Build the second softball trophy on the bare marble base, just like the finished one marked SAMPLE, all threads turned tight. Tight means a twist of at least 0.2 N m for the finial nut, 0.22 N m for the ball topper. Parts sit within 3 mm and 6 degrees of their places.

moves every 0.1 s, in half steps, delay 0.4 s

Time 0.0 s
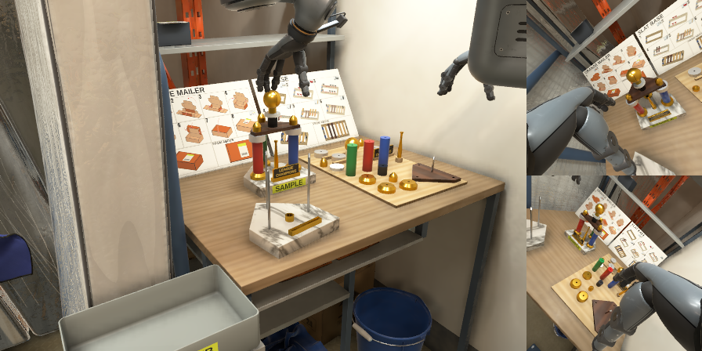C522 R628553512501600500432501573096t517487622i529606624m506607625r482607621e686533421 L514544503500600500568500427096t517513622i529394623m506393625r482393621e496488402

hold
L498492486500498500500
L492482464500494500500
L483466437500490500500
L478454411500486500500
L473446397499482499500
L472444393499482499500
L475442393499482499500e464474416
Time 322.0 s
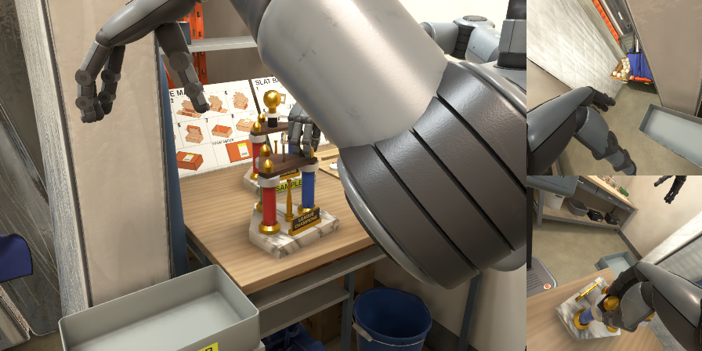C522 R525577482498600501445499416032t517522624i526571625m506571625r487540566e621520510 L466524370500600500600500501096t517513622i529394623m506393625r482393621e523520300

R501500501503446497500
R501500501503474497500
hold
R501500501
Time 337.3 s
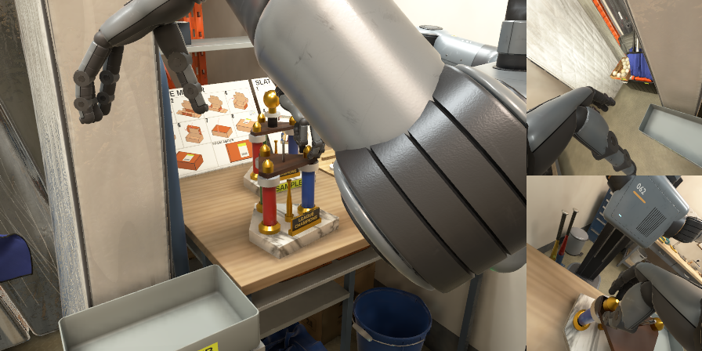C522 R524577481499600499548499412031t516523623i526570625m506570624r487540567e596524505 L466524370500600500600500501096t517513622i529394623m506393625r482393621e523520300

R500502500
hold
hold
hold
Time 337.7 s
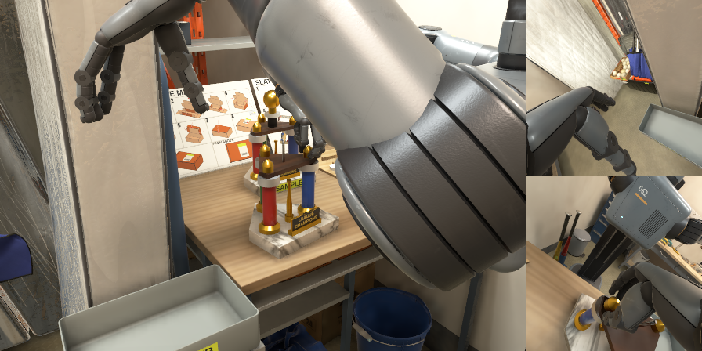C522 R525577481500600499549500413031t516523623i526570625m506570624r487540567e596524505 L466524370500600500600500501096t517513622i529394623m506393625r482393621e523520300

hold
Rt500504500i500496500m500497500
Rt500505500i500495500m500496500 L500500500
hold
Rt500504500i500495500m500496500
Rt500503500i500495500m500496500
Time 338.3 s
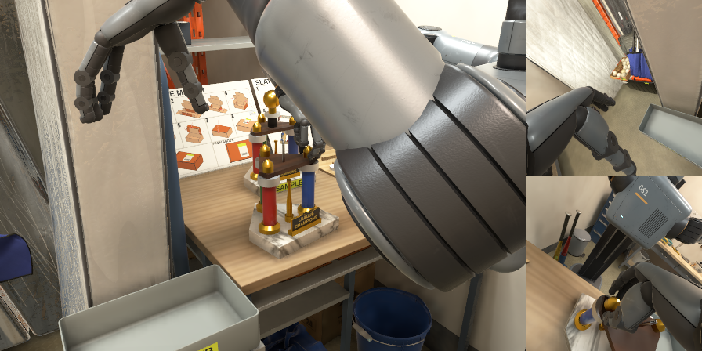C522 R525578481500600499549500413031t516523623i526570625m506570624r487540567e596524505 L466524370500600500600500501096t517513622i529394623m506393625r482393621e523520300

Rt500503500i500495500m500496500
Rt501501500i500499500m500500499
Rt501506499i500497499m500499499r500500499
Rt501511497i500495498m500496498r500500497
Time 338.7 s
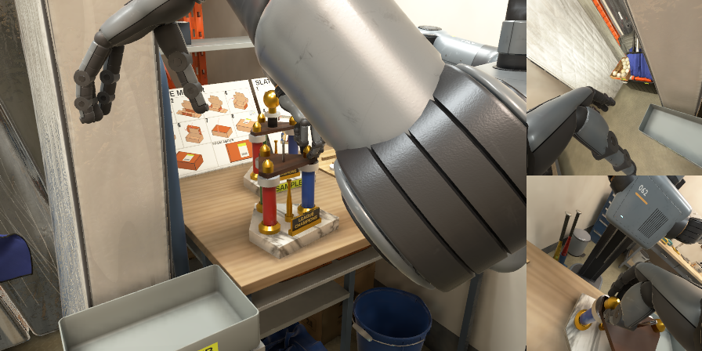C522 R525578481500600499549500413022t516527623i525566625m506566624r487540567e596524505 L466524370500600500600500501096t517513622i529394623m506393625r482393621e523520300

Rt501513497i500494498
R500500500500506500500t501513497i499492498m500494499r500500497
R500500500501528501500r500500497e522488507
R501500499501554501500r500500497
R501500499499580501500m500495498r500500497
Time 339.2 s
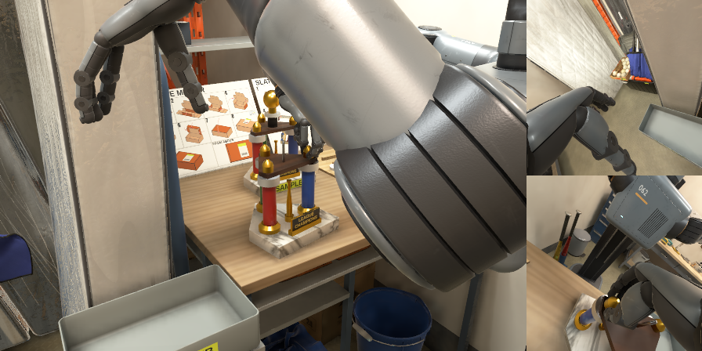C522 R525578481500600499549500413018t517529623i525563625m506564624r487540565e596524505 L466524370500600500600500501096t517513622i529394623m506393625r482393621e523520300

R500500500499596501500e584480518
R500500500500604500500t502512496r500501497
R500500500500606500500
R500500500500606503500e588456492
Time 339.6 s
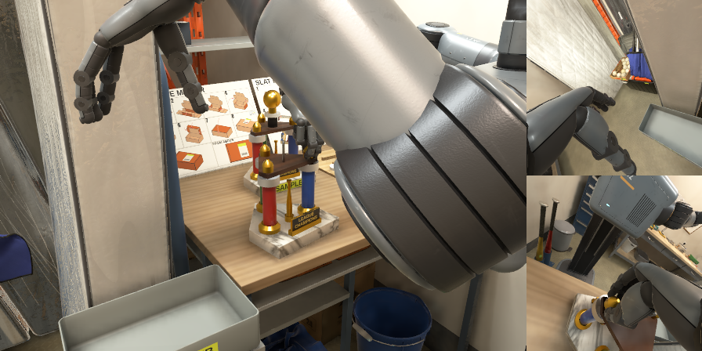C522 R525578481499600500522501402017t516530624i525563625m506563624r487540561e601522506 L466524370500600500600500501096t517513622i529394623m506393625r482393621e523520300

R500500500501600501500r500501498
R499500501500588500500e550444478
R499500501500576500500
R500500503501570501500e522452477
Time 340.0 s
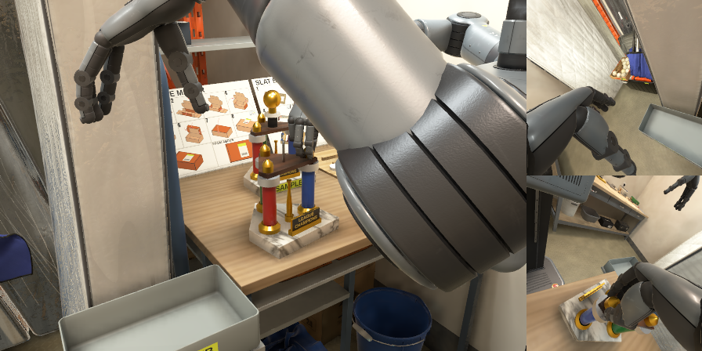C522 R525578481499600501447500415017t516530623i525563625m506563624r487541558e619517509 L466524370500600500600500501096t517513622i529394623m506393625r482393621e523520300

R500500503501570501500
R500500500500570500500e505476487
R500500500500570500500
R500500500500580500500
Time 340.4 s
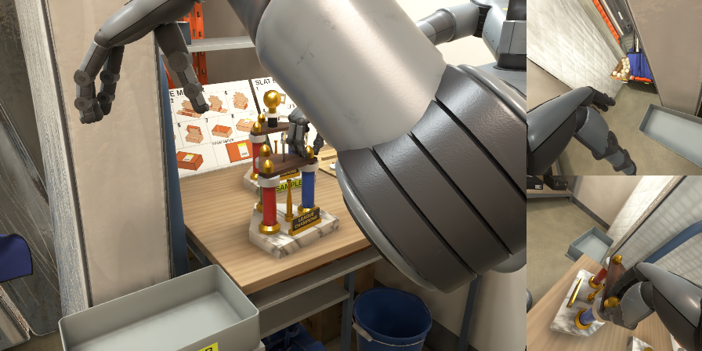C522 R524577481500600501407500463017t517530623i525563625m506563624r487542556e631506505 L466524370500600500600500501096t517513622i529394623m506393625r482393621e523520300

R499500501501592501500e463494504
R499500501501600501500
R499498501500606500500e414476487
R499498501500606500500
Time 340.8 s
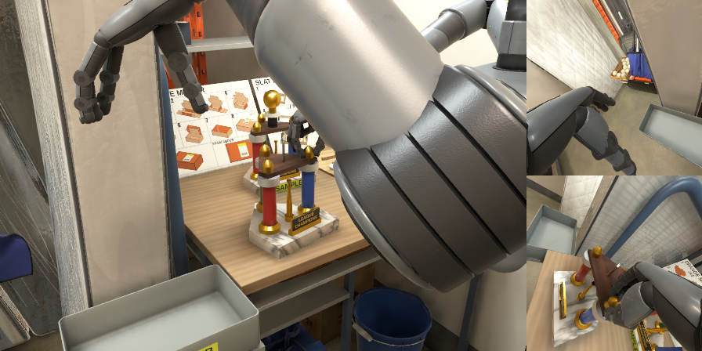C522 R524577481500600501401500514017t516530623i525563625m506563624r487542556e632500502 L466524370500600500600500501096t517513622i529394623m506393625r482393621e523520300

R500500503500606500500e398476469
R500500503500606500500
R501498501501604499500
R501498501501588499500e429500467
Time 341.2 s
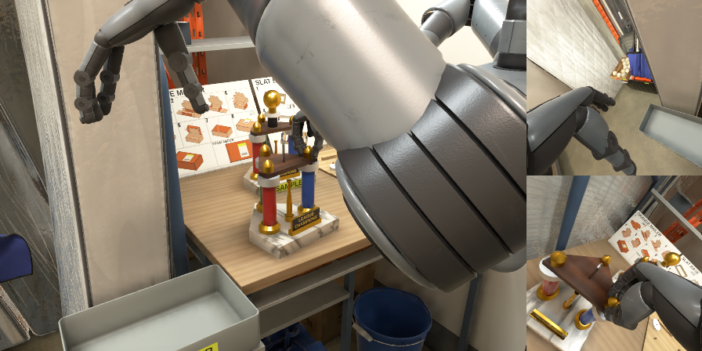C522 R524577481499600500430499571017t517530623i525563625m506563624r487542556e619498501 L466524370500600500600500501096t517513622i529394623m506393625r482393621e523520300

R501498501500566500500
R503498500500536500500
R503498500500512500500
hold
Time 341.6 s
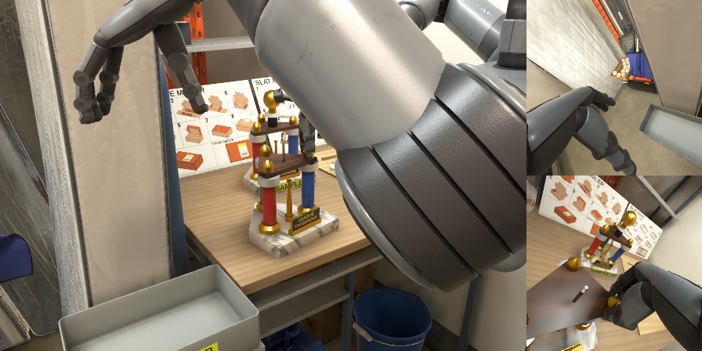C522 R524577481499600500510500600017t517529623i525563625m506563624r487542556e599495495 L466524370500600500600500501096t517513622i529394623m506393625r482393621e523520300

hold
Rt501510498i500494498m500497499r500501500
R500498500500494500500t500504499i500498499m500499499
R500498500500486500500t500499500i500501500m500501500r500499500
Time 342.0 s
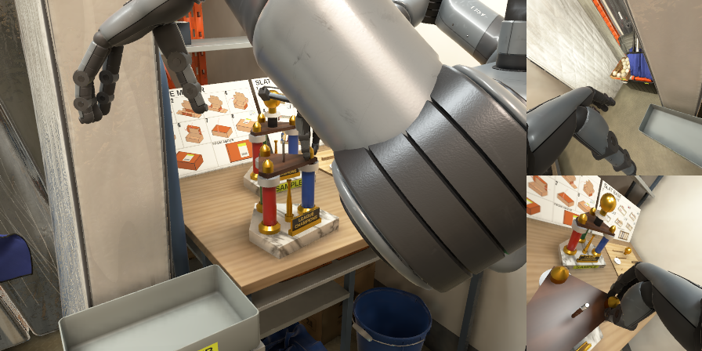C522 R524578481499600500533500595017t517529623i525563625m506563624r487542556e592496492 L466524370500600500600500501096t517513622i529394623m506393625r482393621e523520300

R501498499500478500500t500499500i500501500m500501500r500499500
R503500500500464500500t500498500i500502500m500502500
R500500500499448501500t500498500i500502500m500502500
R500500500497426500500t500495500i501506500m500505500r500500501e560496524
R500500500500406500500r500499505
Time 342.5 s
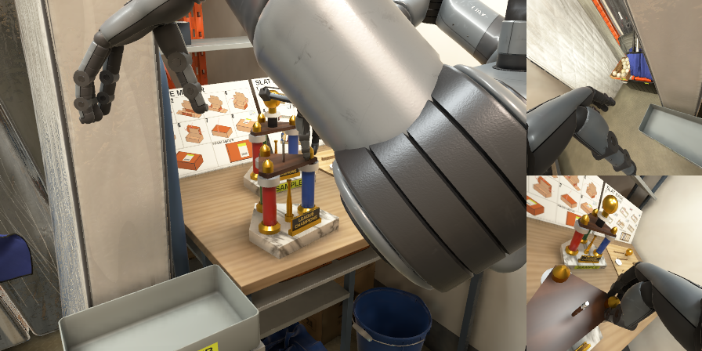C522 R524577481500600501528499596019t517528623i525564625m506564624r486542556e593496492 L466524370500600500600500501096t517513622i529394623m506393625r482393621e523520300

R501500499500398500500t500498500m500504500r500499507
R504500499500396500500r500499507e602520531
R504500502500398500500r500500505
R501500501499398501500r500500503e591520514
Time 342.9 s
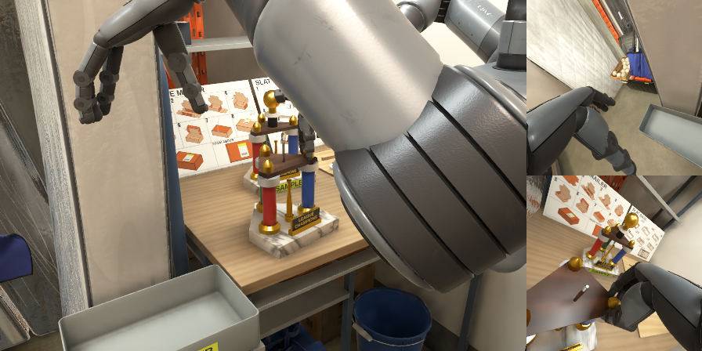C522 R524577481500600500490500599025t517525623i525567625m506566624r487542557e601495496 L466524370500600500600500501096t517513622i529394623m506393625r482393621e523520300

R500500500499398501500r500500502
R500500500499402501500e547498495
R501500501500414500500
R500500503500428500500
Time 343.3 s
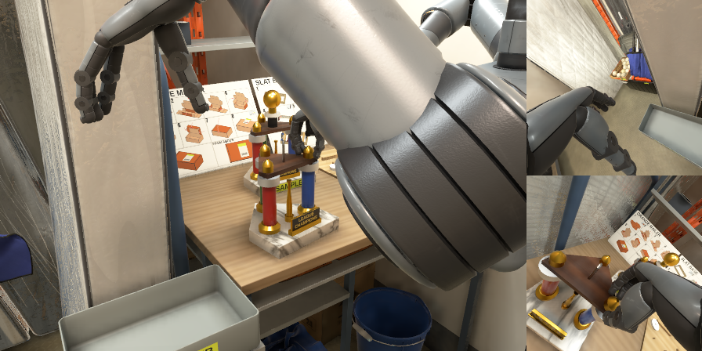C522 R524577481500600501424499565031t517523623i526571625m506570624r487540564e621499502 L466524370500600500600500501096t517513622i529394623m506393625r482393621e523520300

R497500503500434500500e495512507
R499500501500432500500e493548525
R500500500500428500500e490578536
R503500500500422500500e476580533
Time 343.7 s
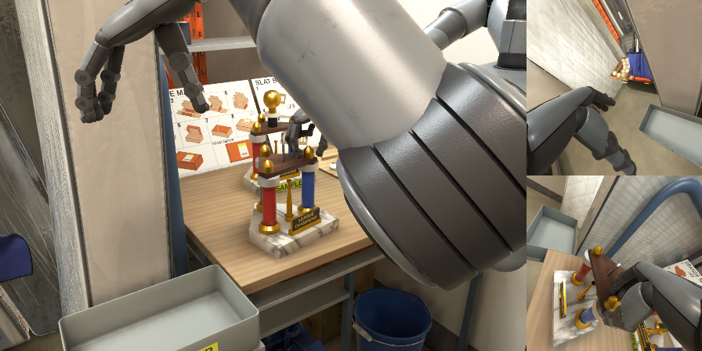C522 R525577481499600501400499499031t517523623i526571625m506570624r487540566e632499501 L466524370500600500600500501096t517513622i529394623m506393625r482393621e523520300

R503500500499412499500
R500498500499402499500
R499500499500396500500e416538507
R499502499501394499500
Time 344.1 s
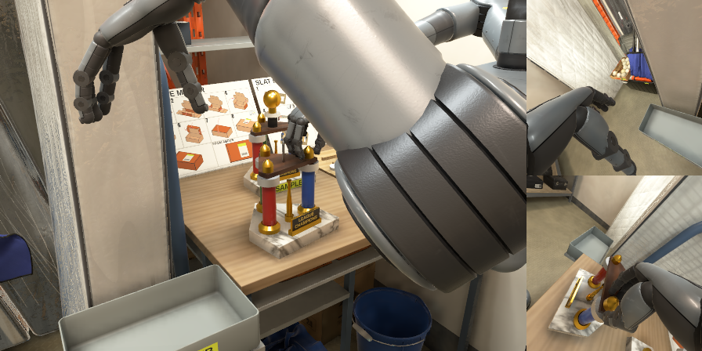C522 R524577481499600501413499451031t517523623i526571625m506570624r487540566e630508506 L466524370500600500600500501096t517513622i529394623m506393625r482393621e523520300

R499500501501396499500
R500500503501400499500e407520482
R500500500501416499500
R500500500503438497500e446492479
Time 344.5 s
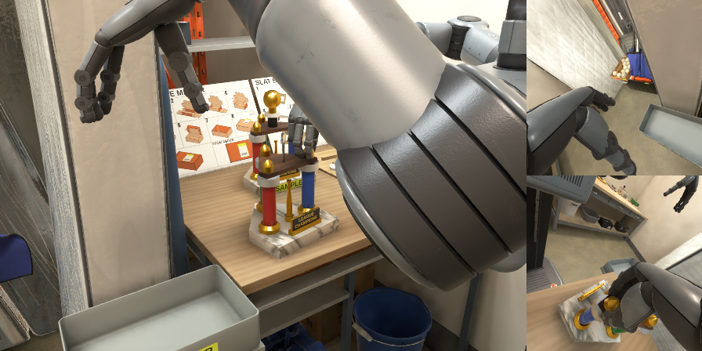C522 R525577481498600500466499406031t517523623i526571625m506570624r487540566e618520510 L466524370500600500600500501096t517513622i529394623m506393625r482393621e523520300

R501502501503466497500
hold
hold
hold
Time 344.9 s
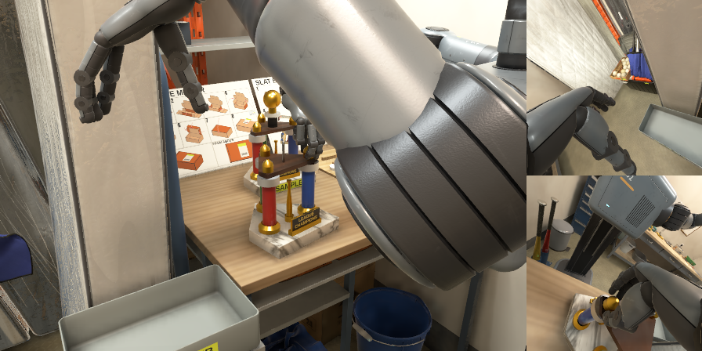C522 R524577481498600498535499406031t517523623i526571625m506570624r487540566e600525507 L466524370500600500600500501096t517513622i529394623m506393625r482393621e523520300

R500500500
hold
hold
R500498500
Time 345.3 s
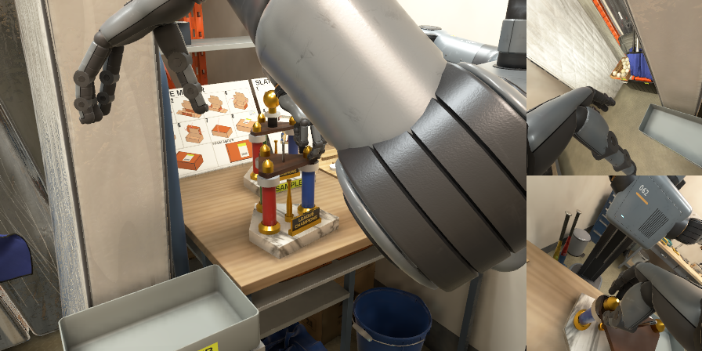C522 R524578481499600499549499413031t517523623i526571625m506570624r487540566e596524505 L466524370500600500600500501096t517513622i529394623m506393625r482393621e523520300

hold
hold
hold
Rt500504500i499494499m500496500
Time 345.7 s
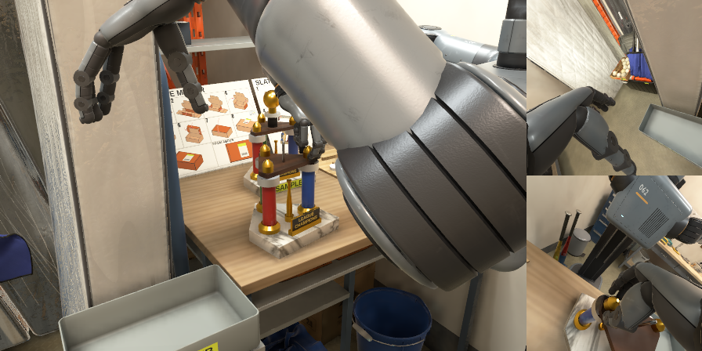C522 R524578481499600499549500413031t517523623i526571625m506570624r487540566e596523505 L466524370500600500600500501096t517513622i529394623m506393625r482393621e523520300

hold
Rt500504500i499494499m500496500
Rt500504500i500496500m500496500
Ri500501500m500496500
Rt500499500m500496500
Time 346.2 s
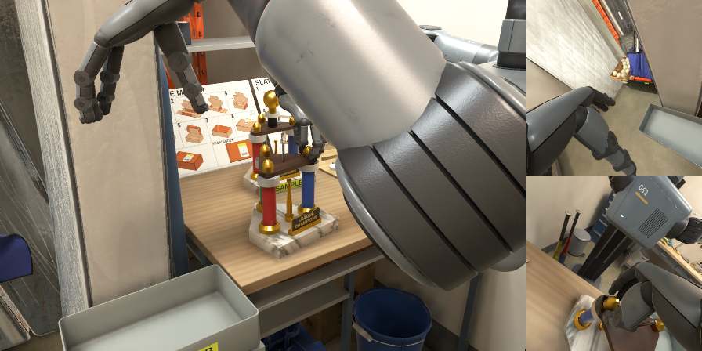C522 R524577481499600499549500413027t517525623i525568625m506569624r487540566e596523505 L466524370500600500600500501096t517513622i529394623m506393625r482393621e523520300

Rt501500500i500499500m500501500
Rt501505499i500497500m500499499
Rt501508499i500496500m500498499r500500497
Rt500506498
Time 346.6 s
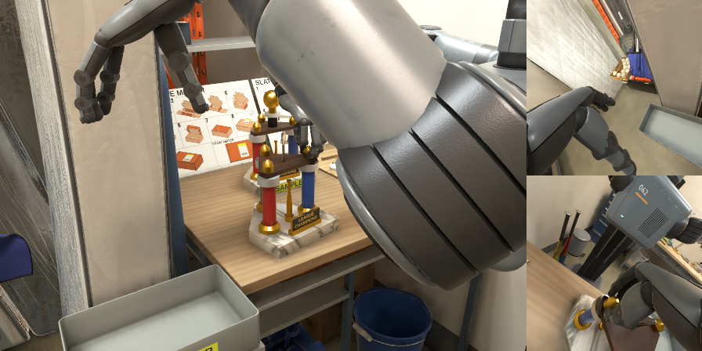C522 R524577481499600499549500413021t517528624i525566624m506564624r487540566e596523505 L466524370500600500600500501096t517513622i529394623m506393625r482393621e523520300

R501500499500512500500r500500497
R501500499501534501500t500507498i500496499m500497499r500500497
R501500499501562501500t501508498m500497499r500500497e553490516
R501500499500586500500i500496498r500500497e573478517
R501498499499600501500r500500497
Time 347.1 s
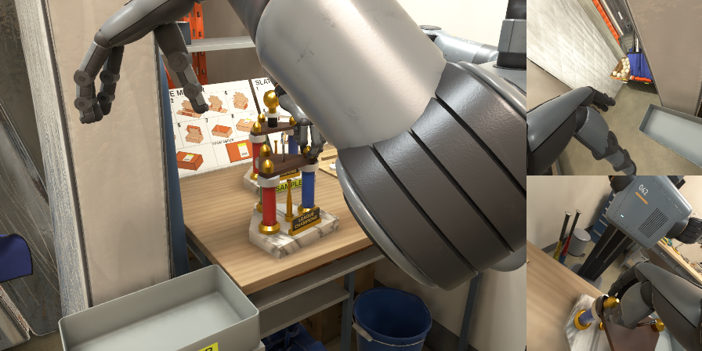C522 R524577481499600499549500413019t517529623i525565625m506564624r487540564e596523505 L466524370500600500600500501096t517513622i529394623m506393625r482393621e523520300

R501498499499604501500t502510498i500495499m500497499e596472510
R501498499499606501500t502511498m500496499r500501498
R500500500501606501500t502512497i499494498r500501498e583454489
R500500500501598501500
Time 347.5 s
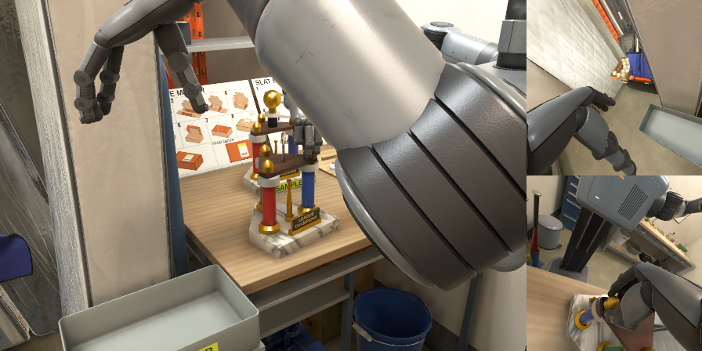C522 R524578481499600500508500400018t516529623i525564624m506563624r487540561e606521508 L466524370500600500600500501096t517513622i529394623m506393625r482393621e523520300

R499500499500584503500i499493498m500495498r500501499e545440475
R499500499499574501500e521420464
R500498500500568500500e507420461
R500498500500564500500
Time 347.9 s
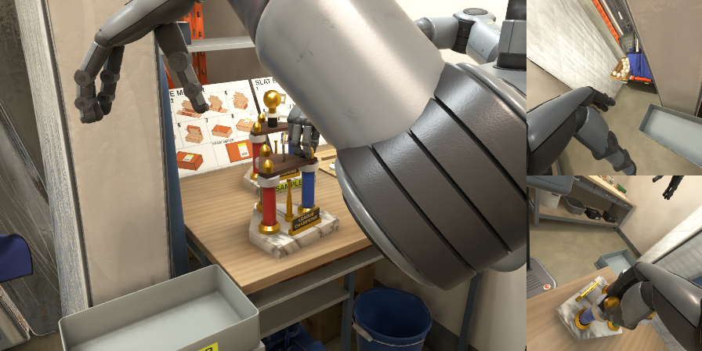C522 R524577482499600501435500424017t516530623i525565625m506563624r487541558e625514508 L466524370500600500600500501096t517513622i529394623m506393625r482393621e523520300

R500500500500564500500
R500500500500566500500
R500500500500578503500
R499498499500592503500e465498503
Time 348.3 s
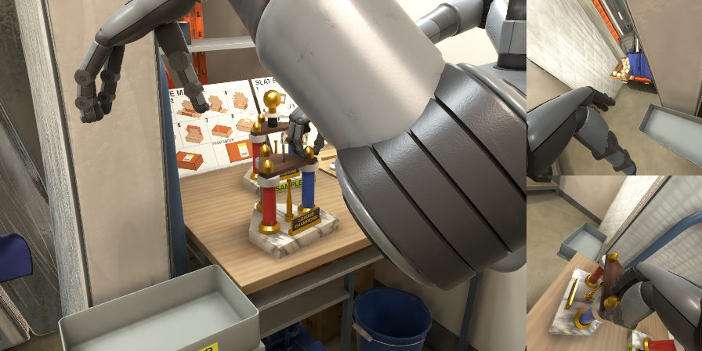C522 R524577481499600501404499472017t517530623i525565624m506563624r487542557e631499501 L466524370500600500600500501096t517513622i529394623m506393625r482393621e523520300

R497498500500600500500
R497498500500604500500e413474482
R499498501500608500500
R497498503501608499500e397476465
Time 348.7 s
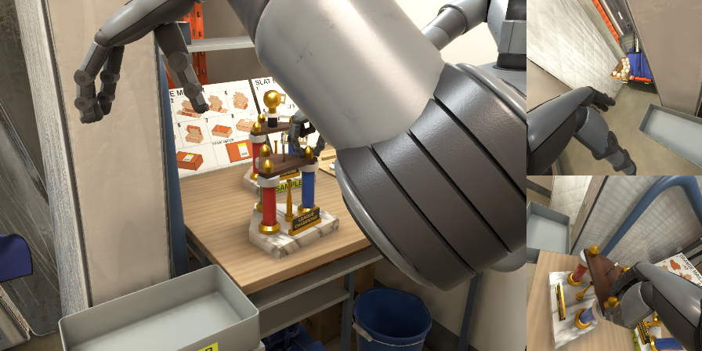C522 R524577481500600501401500514017t516530623i525564624m506563624r487542557e630497501 L466524370500600500600500501096t517513622i529394623m506393625r482393621e523520300

R499498501501606499500
R499498501501604499500e408492460
R499498501500588500500
R500498500499566499500
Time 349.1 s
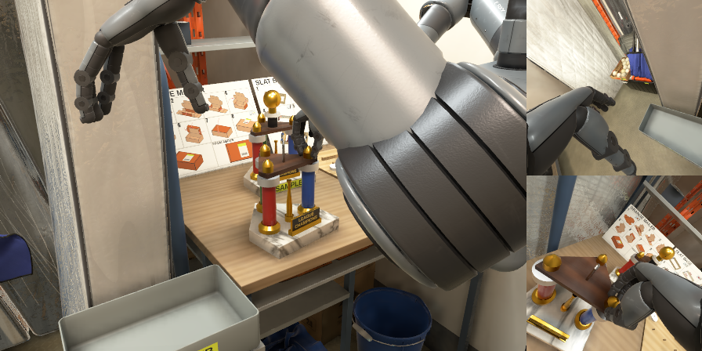C522 R524577481499600500445499584017t516530623i525564624m506563624r487542557e614493498 L466524370500600500600500501096t517513622i529394623m506393625r482393621e523520300

R500498500499538499500
Rt504512497r500501499
hold
hold
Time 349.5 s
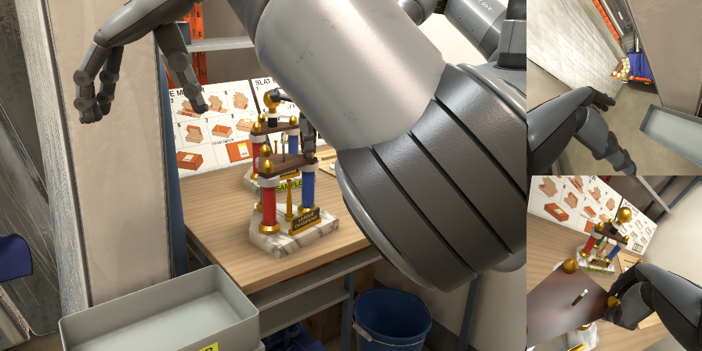C522 R524577481499600501516500599017t516529623i525564624m506562624r487542557e595491490 L466524370500600500600500501096t517513622i529394623m506393625r482393621e523520300

Rt501507498i500497499m500498499
R500498500500496500500t499501500i500499500m500499500r500499501
R500498500500488500500t499499500i500501500m500501500
R500498500500478500500t499498500i500501500m500502500
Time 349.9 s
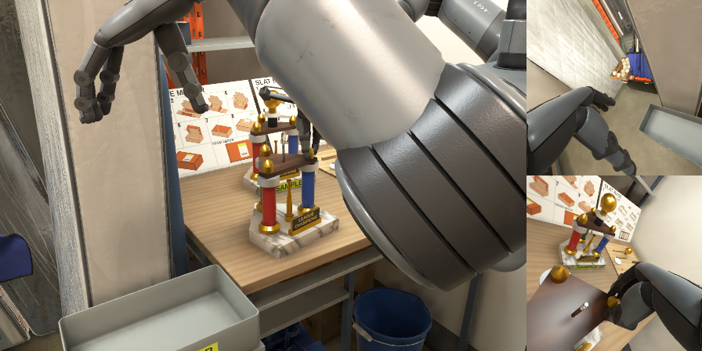C522 R524578481499600500532500595017t517529623i525564624m506562624r486543556e592492489 L466524370500600500600500501096t517513622i529394623m506393625r482393621e523520300

R500500500500464500500t500498500i500502500m500503500
R499500499500448500500t500498500i500503500m500503500e536492513
R500500500500426500500t500497500i500504500m500504500
R503500500500408500500m500504500r500500502
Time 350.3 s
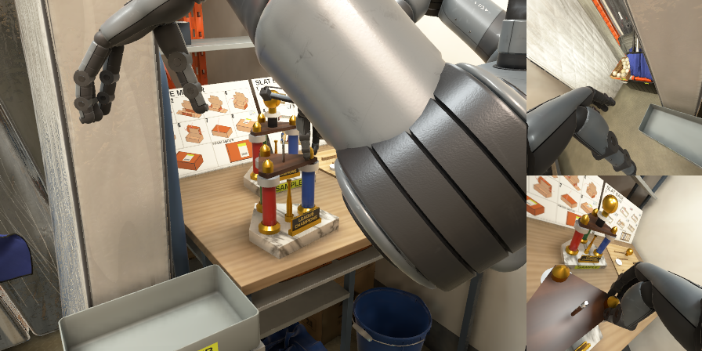C522 R524577481499600500528500596019t517528623i525565625m506563624r487542557e593491489 L466524370500600500600500501096t517513622i529394623m506393625r482393621e523520300

R506500500500400500500i500502500r500499505e593514536
R503500500500398500500m500502500r500498506
R501502499500396500500t500499500i500501500r500499506e597526528
R503502500499398499500r500499505
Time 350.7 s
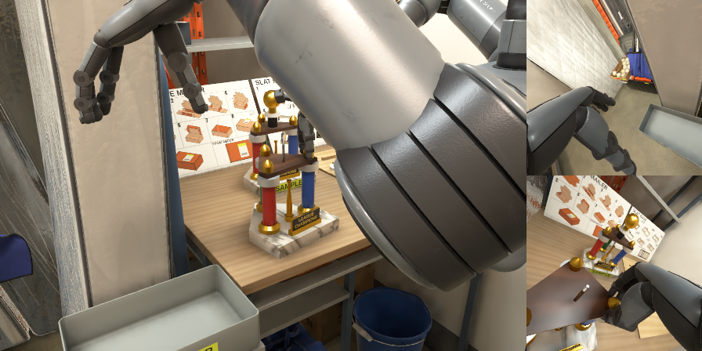C522 R523577481499600501489499599025t517526623i525568625m506567624r487542557e601491492 L466524370500600500600500501096t517513622i529394623m506393625r482393621e523520300

R501500501499400499500
R501500501497404500500r500500502e545498496
R501500501499418501500e519478485
R500498503499434501500
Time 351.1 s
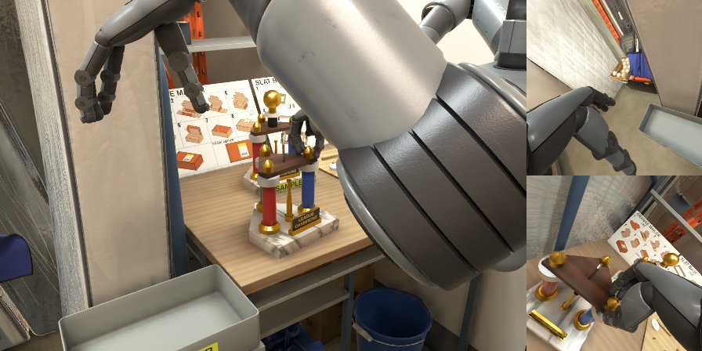C522 R524577481499600501424499564030t516524623i526570625m506570624r487540563e620495499 L466524370500600500600500501096t517513622i529394623m506393625r482393621e523520300

R497500503500444500500e497504503
R497500503500442500500e499542525
R501500501500434500500e497576541
R503500500500428500500e490588542
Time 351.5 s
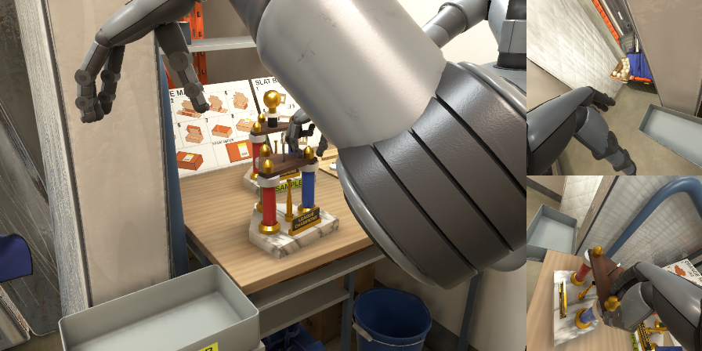C522 R525577481499600501400499500030t516523623i526570625m506570624r487540566e630495499 L466524370500600500600500501096t517513622i529394623m506393625r482393621e523520300

R503500500500420500500
R500500500500408500500
R499500499500400500500
R499502499500396497500e412540505
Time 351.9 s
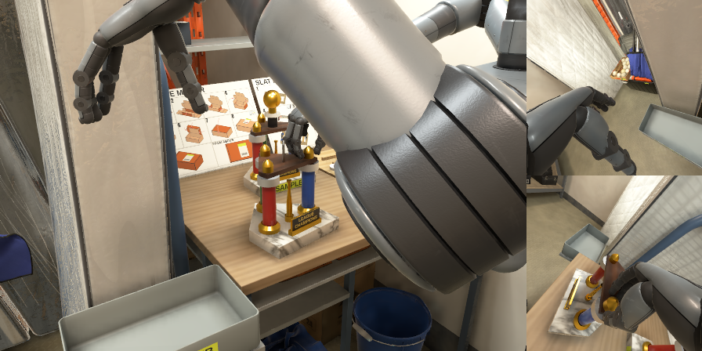C522 R524577481499600501410499457030t516523623i526570625m506570624r487540567e630502503 L466524370500600500600500501096t517513622i529394623m506393625r482393621e523520300

R500502500500396497500
R499500501501396499500e404520485
R500500500501406499500
R500500500503424497500
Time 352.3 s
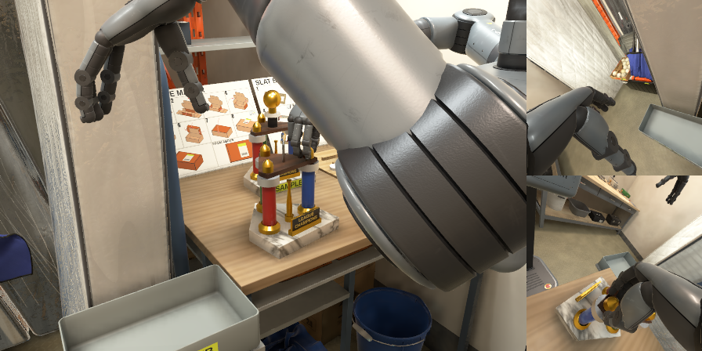C522 R524577481498600500455499411031t516523623i526570625m506570624r487540567e620517509 L466524370500600500600500501096t517513622i529394623m506393625r482393621e523520300

R500502500504450499500
R501502501503476500500
hold
R501500501501500499500
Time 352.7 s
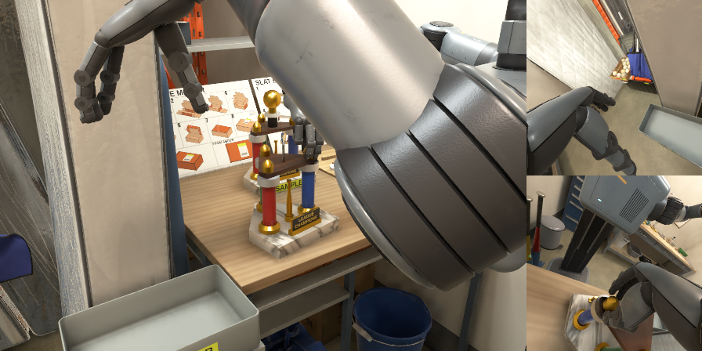C522 R524577481498600498528499404031t516523623i526570625m506570624r487540567e601522507 L466524370500600500600500501096t517513622i529394623m506393625r482393621e523520300

hold
Rt500504500i500495500m500496500
hold
Rt500504500m500496500
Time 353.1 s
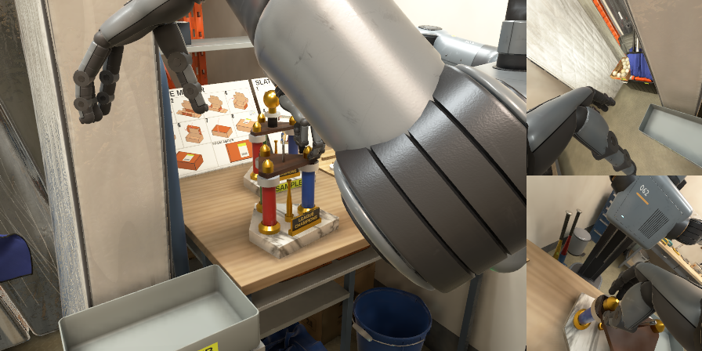C522 R524578481498600499549500413031t516523623i526570625m506570624r487540567e596524505 L466524370500600500600500501096t517513622i529394623m506393625r482393621e523520300

Rt500504500i500495500m500496500
Ri500495500m500496500
Rt500499500i500495500m500496500
Rt501501500i500499500m500499500
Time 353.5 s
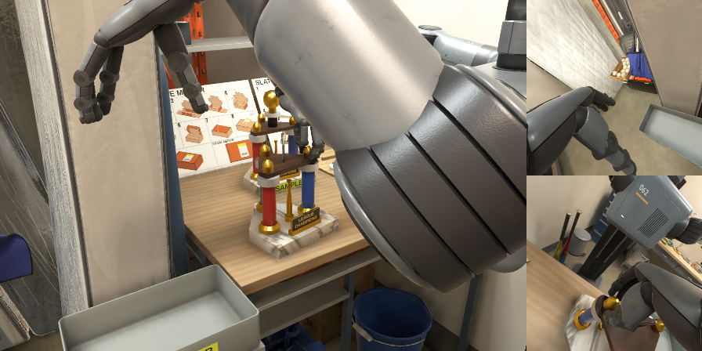C522 R524578481499600500549500413025t516526623i525567625m506568624r487540567e596523505 L466524370500600500600500501096t517513622i529394623m506393625r482393621e523520300

Rt501507498i500497498m500499499r500500499
Rt501513497i500495498m500497498r500500497
Rt501514496i499493498m500495498
R500500500500510500500t501512497r500500497
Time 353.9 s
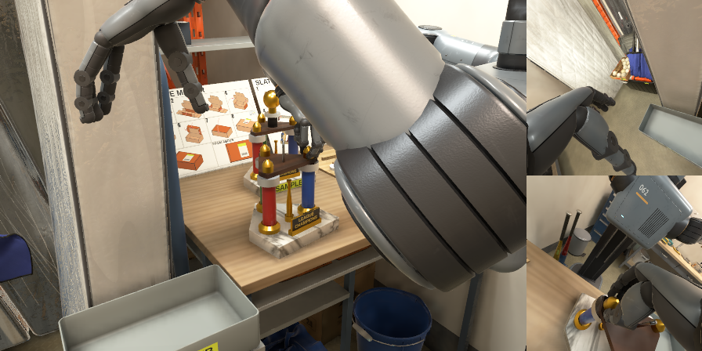C522 R524578481499600500549500413020t516527624i525564625m506564625r487540567e596523505 L466524370500600500600500501096t517513622i529394623m506393625r482393621e523520300

R501500499500532500500t501509498m500496499r500500497e521492508
R501500499500558500500t501507498i500495498m500497499r500500497
R500500500500582500500r500500497e569484518
R500500500500596500500i500495499m500498499r500500497
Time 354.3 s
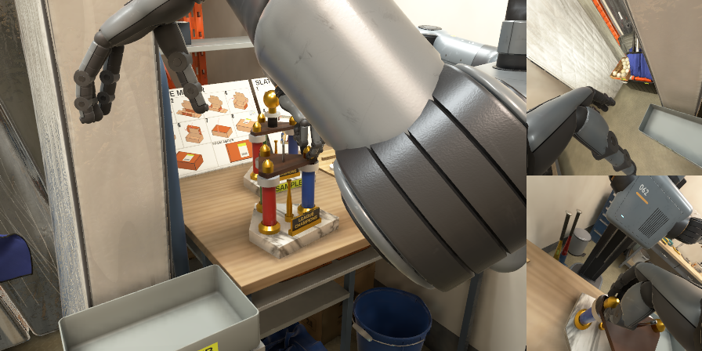C522 R524578481499600500549500413018t516529623i525564625m506564624r487540564e596523505 L466524370500600500600500501096t517513622i529394623m506393625r482393621e523520300

R500500500501602501500t501509498e592472511
R500500500501604501500t502510498i499494499m500497499r500501498
R500500500499602501500t502511498i499493498m500496499r500501498e585456492
R500500500499598501500t502512497
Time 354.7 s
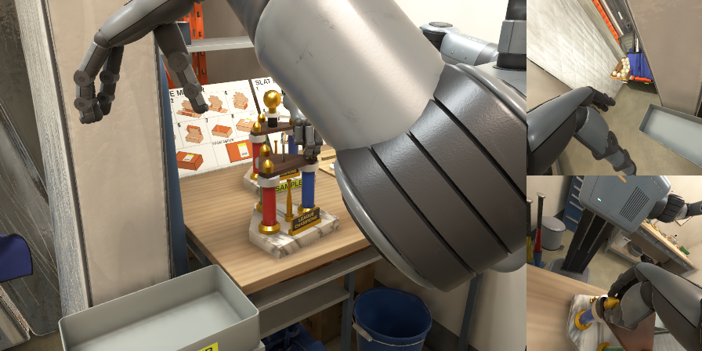C522 R524578481500600500511500401018t516529623i525563624m506563624r487540561e605521508 L466524370500600500600500501096t517513622i529394623m506393625r482393621e523520300

R500500500501586501500m500495498r500501499
R500500500501574501500i499492498e532444476
R499500501501570501500r500501499
R500500500500568500500
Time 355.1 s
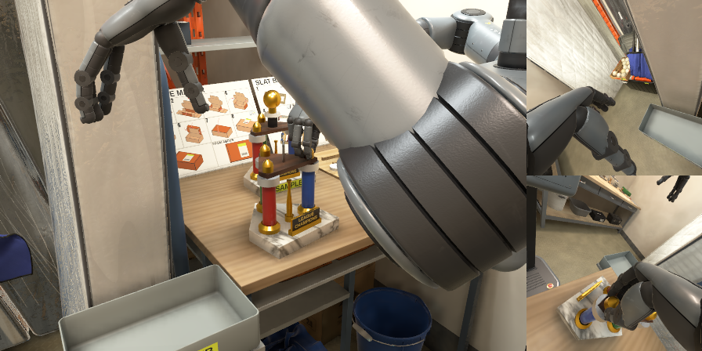C522 R524578481500600501439500421017t516530623i525564625m506563624r487541558e623514508 L466524370500600500600500501096t517513622i529394623m506393625r482393621e523520300

R500500500499566501500e513504499
R499500499499572501500e505540517
R500498500500586500500
R499498501501590501500
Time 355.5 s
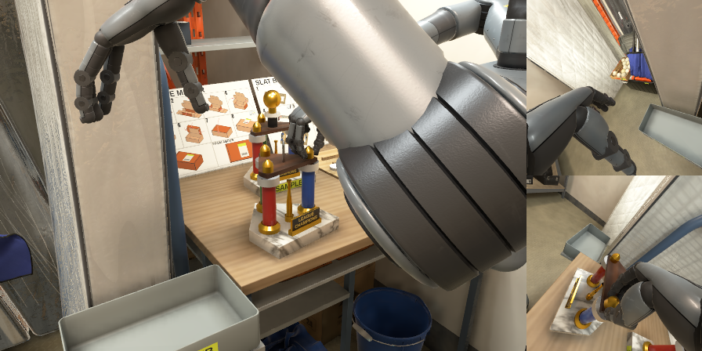C522 R524577481499600501407500462017t516530623i525564625m506563624r487542557e631503504 L466524370500600500600500501096t517513622i529394623m506393625r482393621e523520300

R499498501501576501500
R499498501501554501500
R500498503503528500500
hold
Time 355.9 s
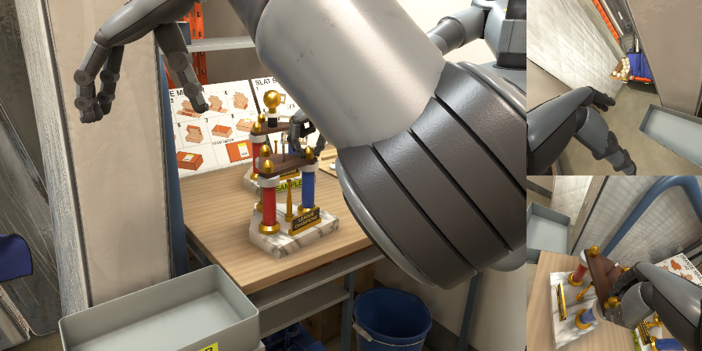C522 R524577481500600500403500523017t515530623i525564625m506564624r486542556e632507505 L466524370500600500600500501096t517513622i529394623m506393625r482393621e523520300

Rt505512497
hold
Rt505519494i499490496m500493497r500500501
Rt506529489i499484494m500489495
